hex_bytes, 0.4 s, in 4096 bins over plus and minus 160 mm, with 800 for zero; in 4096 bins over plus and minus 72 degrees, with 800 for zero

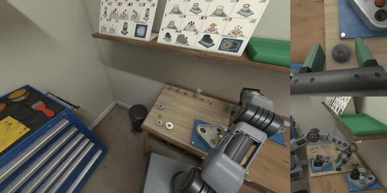R 567 536 284, -26 71 -65, -93 1 37, 65. Base. Camera 1408, 0 72 69, 100 0 0

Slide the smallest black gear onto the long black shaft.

6DB7F391F8008008004F0800800800
